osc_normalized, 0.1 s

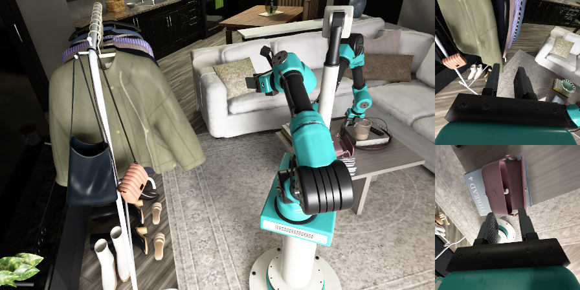R -153 -705 353, 22 -22 -95, -92 -36 -13, 40. L 209 135 941, 87 -40 -27, -42 -91 -1, 29. Camera -84 1087 1360, 35 -75 -56, -92 -38 -7

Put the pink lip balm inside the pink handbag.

done
